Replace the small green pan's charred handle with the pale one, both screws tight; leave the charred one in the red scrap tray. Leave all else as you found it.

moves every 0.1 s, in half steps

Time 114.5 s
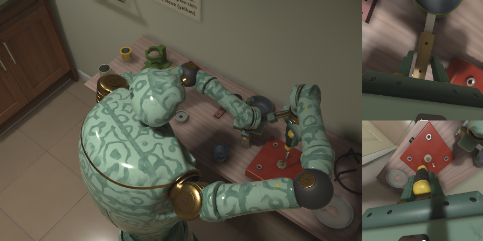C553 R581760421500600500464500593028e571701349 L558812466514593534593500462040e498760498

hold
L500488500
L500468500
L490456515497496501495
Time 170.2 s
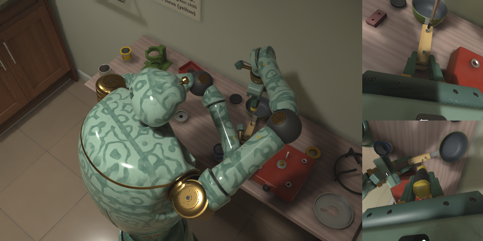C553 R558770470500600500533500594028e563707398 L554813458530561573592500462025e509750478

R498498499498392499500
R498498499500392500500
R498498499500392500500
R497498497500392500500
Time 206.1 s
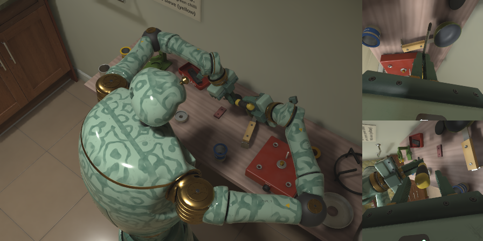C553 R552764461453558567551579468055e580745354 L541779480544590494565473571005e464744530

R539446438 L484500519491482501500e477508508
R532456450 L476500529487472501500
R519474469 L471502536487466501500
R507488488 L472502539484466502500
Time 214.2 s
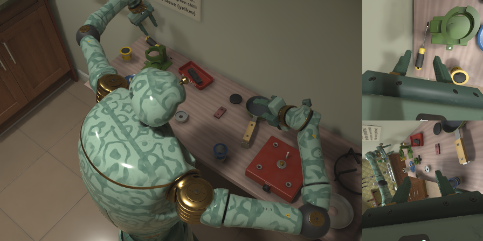C553 R558756452453558567552579468055e579741345 L455785595536593503429530436050e402739530

hold
hold
hold
hold
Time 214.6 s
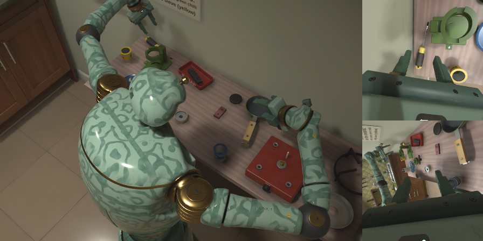C553 R558756452453558567552579468055e579741345 L455784595536593502429529436050e402739530

hold
hold
hold
hold
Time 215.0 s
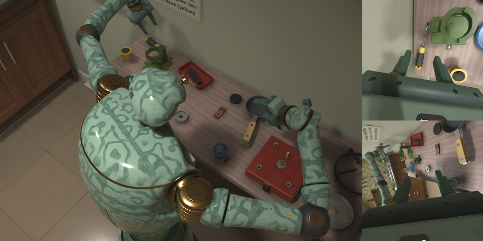C553 R558756452453558567552579468055e579741345 L455784595536593502429529436050e402739530

hold
L500500500
done
